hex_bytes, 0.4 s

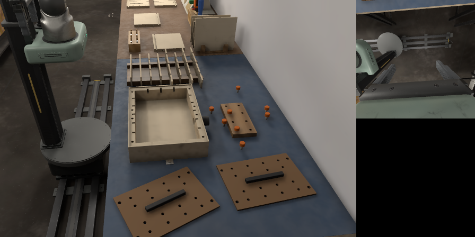R -481 372 993, 0 100 0, 14 0 -99, 110. Base. Camera 1458, 1 60 80, 100 -1 0

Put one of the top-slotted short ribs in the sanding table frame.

87D7C48348007FF78E7EF800800800
